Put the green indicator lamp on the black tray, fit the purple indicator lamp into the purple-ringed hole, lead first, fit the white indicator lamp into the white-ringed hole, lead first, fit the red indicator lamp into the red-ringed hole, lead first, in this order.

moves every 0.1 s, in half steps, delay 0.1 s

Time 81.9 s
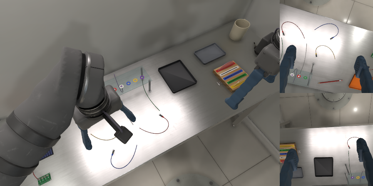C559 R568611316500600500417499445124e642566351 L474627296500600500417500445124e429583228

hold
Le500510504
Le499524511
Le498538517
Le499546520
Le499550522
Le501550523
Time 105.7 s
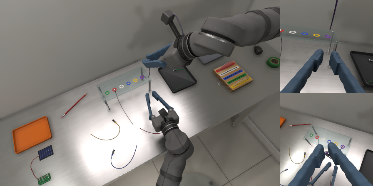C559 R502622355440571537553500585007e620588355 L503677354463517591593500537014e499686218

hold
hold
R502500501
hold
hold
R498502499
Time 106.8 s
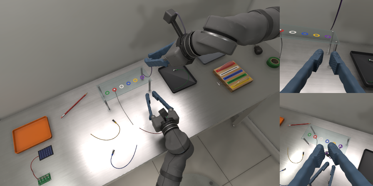C559 R502623356440571537553500585007e621589355 L503677354463517591593500538014e499686218

R497504501
hold
hold
hold
R499506497
R498510495
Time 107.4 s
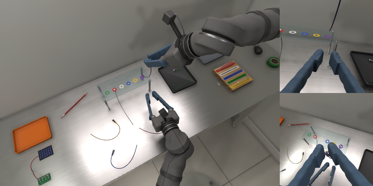C559 R502624356440571537553500585007e620589355 L503677354463517591593500538014e499686218

R499512493
R499514493
R500516496
R499518497
R498518499
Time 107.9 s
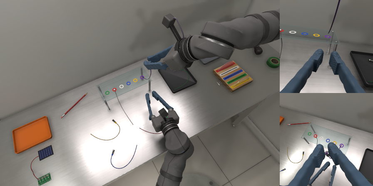C559 R502626355440571537553500585007e620591356 L503677354463517591593500538014e499686218

R500516500
R499514502
R498514504
R497512505
R496512507
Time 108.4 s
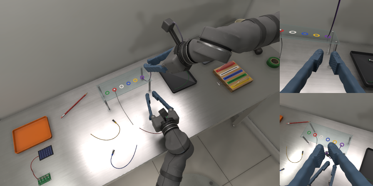C559 R501629355440571537553500585007e620592356 L503677354463517591593500538014e499686218

R496506507
R496500512
R494492515
R491488520
R489482526
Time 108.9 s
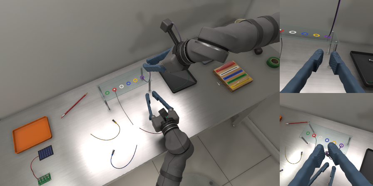C559 R501630357440571537553500585007e620593356 L503677354463517591593500538014e499686218

R487480529
R485478533
R484480534
R483480536
R484484534502500501500
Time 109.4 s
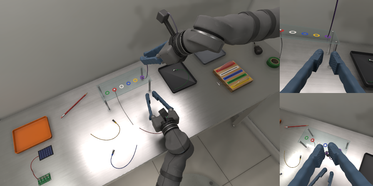C559 R498626363440571537553500585007e618591355 L503677354463517591593500538014e499686218

R486494531
R489510526
R492526519
R495538513
R496532507
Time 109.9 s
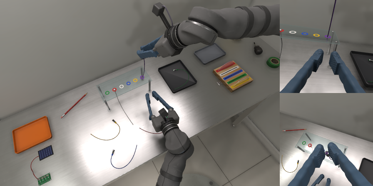C559 R495627368440570538553500585007e617593355 L503677354463517591593500538014e499686218

R498520504
hold
hold
hold
hold
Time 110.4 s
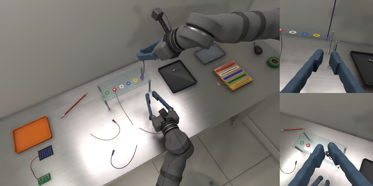C559 R495630369440570538553500585007e617595355 L503677354463517591593500538014e499686218

R498522508
R493544517
R491568525498500499500
R491580529
R491588529
R492592528
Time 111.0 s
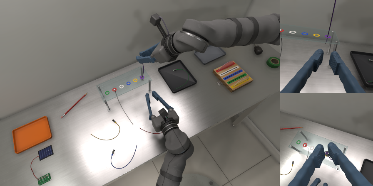C559 R494640373440571537553500585007e616602355 L503677354463517591593500538014e499686218

R492594523
R492592519
R494588515
R497580510
R499572506
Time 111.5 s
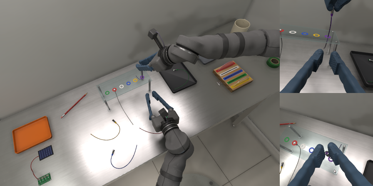C559 R492657377440571537553500585007e615613354 L503677354463517591593500538014e499686218

R498560504
R499542502
hold
hold
hold
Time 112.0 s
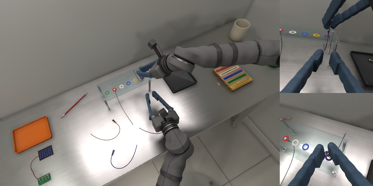C559 R492666377440571537553500585007e615618352 L503677354463517591593500538014e499686218

hold
hold
R502504501
R502508501
R502512501
R502514501
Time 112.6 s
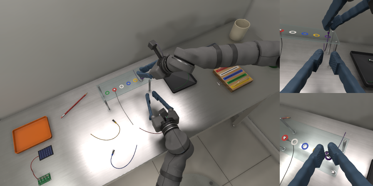C559 R492668377440571537553500585007e615618352 L503677354463517591593500538014e499686218

R500514500
R499514502
R499514502
R500514500
R500514500
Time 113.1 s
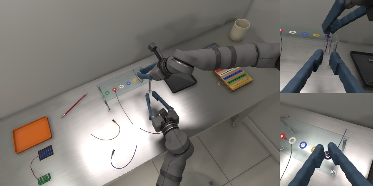C559 R492670378440571537553500585007e615620352 L503677354463517591593500538014e499686218

R500514500500500500510
R500510500500500500507
hold
R500504500
hold
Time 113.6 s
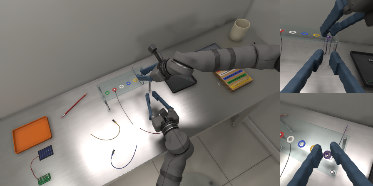C559 R492672378440571537553500585014e615621352 L503677354463517591593500538014e499686218

hold
hold
hold
hold
hold
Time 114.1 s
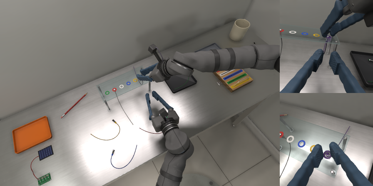C559 R492672378440571537553500585014e615621352 L503677354463517591593500538014e499686218

R498494499
R496490500500500500485
hold
hold
hold
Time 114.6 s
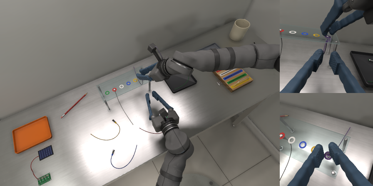C559 R492671378440571537553500585000e614620352 L503677354463517591593500538014e499686218

hold
R500504500
R500508500
R500512500
R500514500
hold
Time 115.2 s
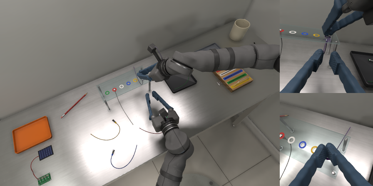C559 R492672378440571537553500585000e614621351 L503677354463517591593500538014e499686218

hold
hold
hold
R496488498498500499520 L478506495500502500500
R489472494500500500500 L454512489500504500500
R463464480503500504500 L419522482502506501500
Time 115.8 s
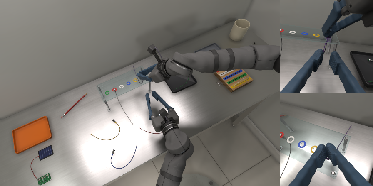C559 R492672378440571537553500585000e614621352 L502677354463517591593500537014e497686217

R433468464506500510500 L395526476502508501500
R405478449509500514500 L376532473504508502500
R385486439509500516500 L370534472504510502500
R380490436511500517500e401498468 L374532474504510502500e412452444
R383494438511500517500e400462472 L383530481502508501500
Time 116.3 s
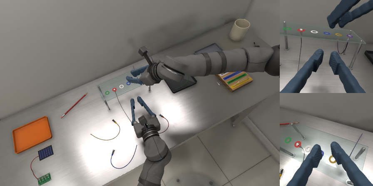C559 R477667370435565540553500585020e601622348 L481683349468515594595500532014e478678207

R406500450510500515500e414440479 L407522505502506501500
R436512463506500510500e432442482 L432514530
R463526480503500506500e455458487 L455506555
R482534491e471472491 L467502566
R493528496e485484494 L475500568
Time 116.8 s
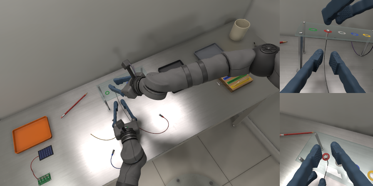C559 R462669362431558543553500585020e588613344 L466686353471514595596500529014e472675210

L480500564
L487500545
hold
hold
hold
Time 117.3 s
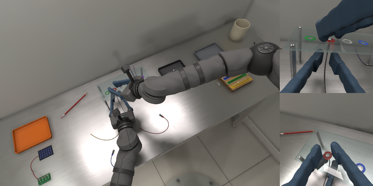C559 R461672362430558543553500585020e587612344 L463686363471514595596500529014e471674218

hold
L500500500500500500486
hold
hold
hold
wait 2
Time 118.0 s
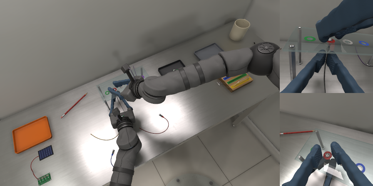C559 R461672362430558543553500585020e587612344 L463686363471514595596500529000e471674218

hold
L500494500
L500490500
L500484500
L500486500
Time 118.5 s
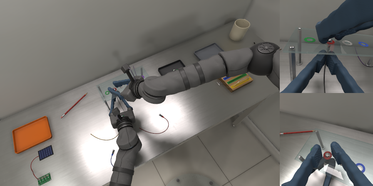C559 R461672362430558543553500585020e587612344 L463685363471514595596500529000e470674218

L500488500
L500494500
hold
R500500500500500500480
hold
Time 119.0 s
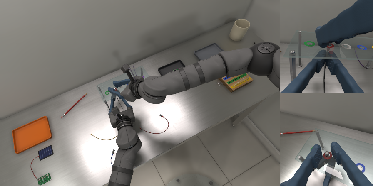C559 R461672362430558543553500585020e587612344 L463684363471514595596500529000e469673218

hold
hold
L500500500500500500514
hold
hold
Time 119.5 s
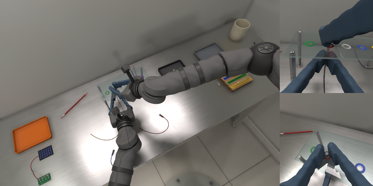C559 R461672362430558543553500585007e587612344 L463684363471514595596500529001e469673218

hold
hold
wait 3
R500492500 L506500480
R500484500 L513500459
R500468500 L519500438
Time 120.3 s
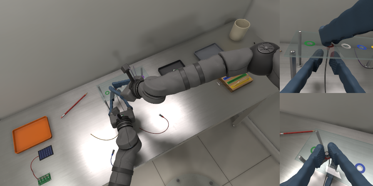C559 R461671362430558543553500585007e587611344 L463684361471514595596500529014e469673216

R500454500 L522500428
R496438503 L525496427
R495426509 L530492430
R492416516 L546480439498500499500
R488408523e495436502 L557466449496500498500
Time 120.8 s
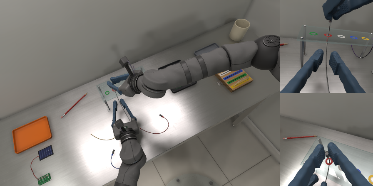C559 R461660363430558543553500585007e587605345 L469683347471514595596500529014e470673204

R481402531 L561460462495500497500
R478402538 L554464472495500497500
R473404547 L536478483
R469406554 L521488491
R465410561
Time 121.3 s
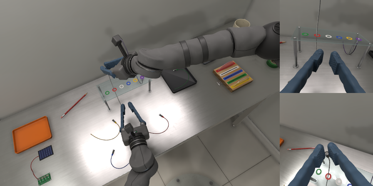C559 R457641370431558543553500585007e585593344 L478677341471517594596500529014e471673201

R465414565
R471420564
R480428559
R493438551
R509452543
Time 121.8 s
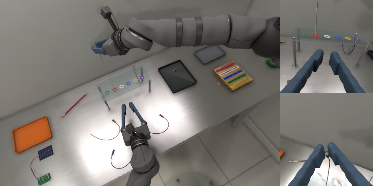C559 R452626382431558543553500585007e579588341 L478677341471517594596500529014e471673201

R522466532
R531476523
R529486513
R528494508
hold
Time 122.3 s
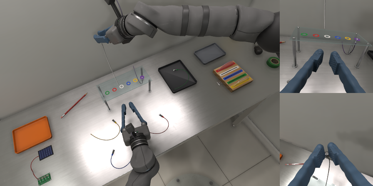C559 R456621386430557543553500585007e584585343 L478677341471517594596500529014e471673201

hold
R504500500
hold
R502500501
hold
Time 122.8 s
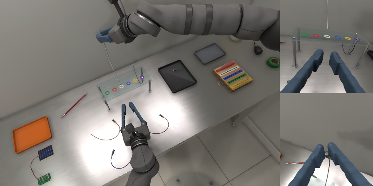C559 R458621386430558543553500585007e585585344 L478677341471517594596500529014e471673201

hold
hold
hold
hold
hold
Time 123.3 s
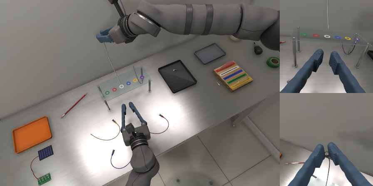C559 R458621386430558543553500585007e585585344 L478677341471517594596500529014e471673201

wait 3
R499502502
R500506504
R500508504
R502508505
R501508507
R501508507
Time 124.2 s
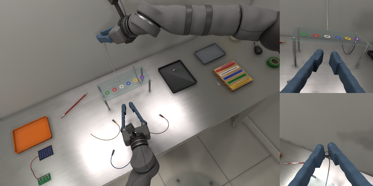C559 R458623387430558543553500585007e585586344 L478677341471517594596500529014e471673201

hold
hold
hold
hold
R498506499
R496512498
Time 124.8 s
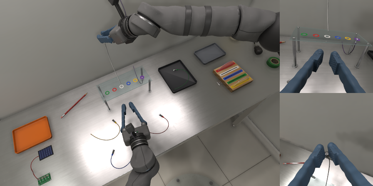C559 R458623388430558543553500585007e585587344 L478677341471517594596500529014e471673201

R496516498
R498518499
R498518499
R500518500
R501516498
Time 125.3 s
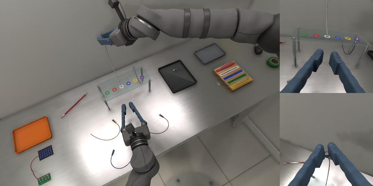C559 R457626388430558543553500585007e585589344 L478677341471517594596500529014e471673201

R502514496
R503512495
R503510495
R504506493
R507500490
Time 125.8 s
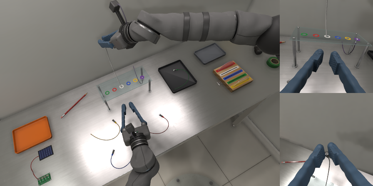C559 R457629387430558543553500585007e585590344 L478677341471517594596500529014e471673201

R510494485
R512486482
R512482477
R514480474
R517480468
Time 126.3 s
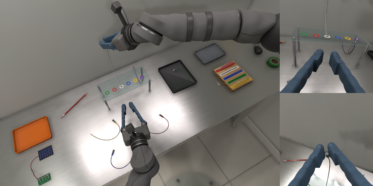C559 R459627384430557543553500585007e588587346 L478677341471517594596500529014e471673201

R520480467
R521480466
R519484465
R517496468
R515510476
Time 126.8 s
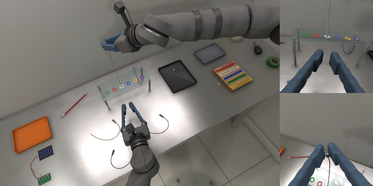C559 R463624377430557543553500585007e592584347 L478677341471517594596500529014e471673201

R509526482e509502505
R507538488
R504532493
hold
hold
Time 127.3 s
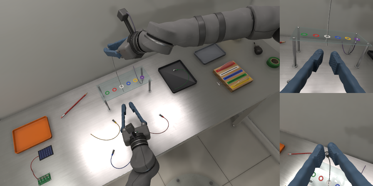C559 R465628374430557543553500585007e594585348 L478677341471517594596500529014e471673201

hold
hold
hold
R505522491
R509544482
R514570474
